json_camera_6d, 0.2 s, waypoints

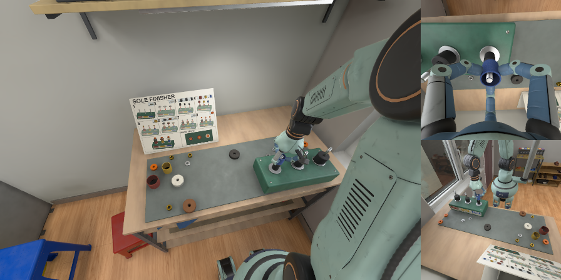R 285 77 666, 0 65 76, -94 -26 22, 29, tips 0 -24 132, 20 11 132, -19 10 132. Base. Camera 1534, 0 -65 -76
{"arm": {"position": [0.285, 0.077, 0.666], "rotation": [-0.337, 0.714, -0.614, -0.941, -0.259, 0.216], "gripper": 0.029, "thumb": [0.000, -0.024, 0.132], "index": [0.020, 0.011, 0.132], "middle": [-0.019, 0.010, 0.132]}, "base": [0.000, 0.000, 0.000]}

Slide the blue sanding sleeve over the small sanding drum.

{"arm": {"position": [0.287, 0.082, 0.673], "rotation": [-0.345, 0.712, -0.611, -0.939, -0.264, 0.222], "gripper": 0.015, "thumb": [0.000, -0.016, 0.128], "index": [0.008, 0.004, 0.124], "middle": [-0.007, 0.003, 0.125]}, "base": [0.000, 0.000, 0.000]}
